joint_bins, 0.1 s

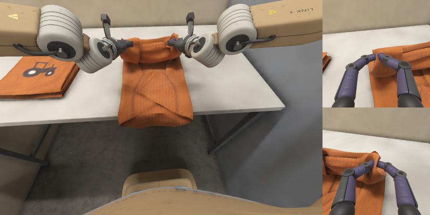R joints 114 24 -112 103 -39 -52 -125, 632 -127 932, 94 15 -32, 16 -99 0, 0, tips 0 -11 144, 0 6 143. L joints 116 17 -113 99 -44 -51 -116, 633 100 935, 94 -14 -32, -15 -99 0, 0, tips 0 11 143, 0 -5 141. Torso joints 327. Base. Head -6 54. Camera 117 -8 1185, 57 -6 -82, -10 -99 0

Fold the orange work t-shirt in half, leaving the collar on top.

128 128 128 129 127 128 129 0 128 128 128 128 128 128 128 128 128 129 127 128 129 0 128 128 128 128 128 128 128 126 128 128 128 128
